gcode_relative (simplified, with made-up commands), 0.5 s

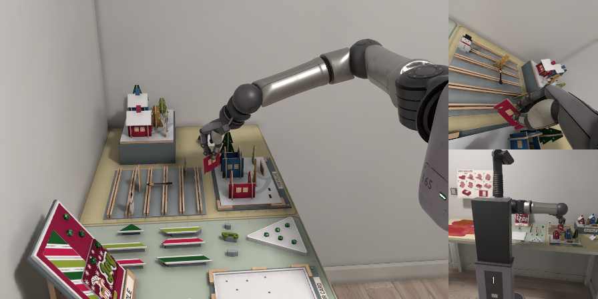R 429 -492 105, 2 -1 -100, 71 -70 2, 0, tips 13 33 104, 20 43 106, 5 44 105, -9 36 47. Base. Camera 511 542 614, -10 -90 -43, -99 11 1

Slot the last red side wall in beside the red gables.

G91 G1 X-33.3 Y8.7 Z20.6 A-0.5 B-0.6 C-20.2 S0.1
